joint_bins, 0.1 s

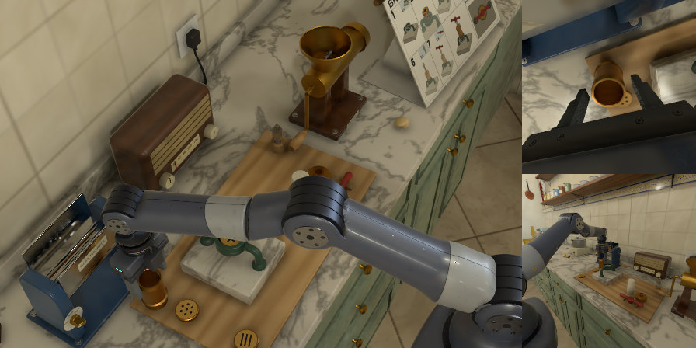R joints -23 68 27 0 86 21, 666 255 93, -2 0 -100, 2 -100 0, 68. Torso joints 541. Base. Camera 15 715 1296, 39 -51 -77, -83 -56 -5

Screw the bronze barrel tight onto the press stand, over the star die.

128 129 129 128 126 128 157 128 128 128 128
